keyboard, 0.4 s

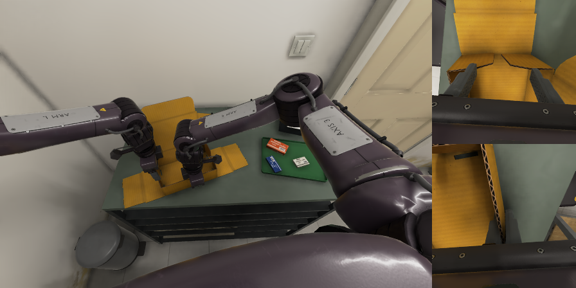R -79 648 309, 0 100 1, 30 1 -95, 4. L -232 584 339, -1 100 3, -29 -4 96, 80. Base. Head -16 52. Camera 671, 0 79 61, 100 0 0

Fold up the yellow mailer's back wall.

R> x4 L> d2 f2 s4 x13
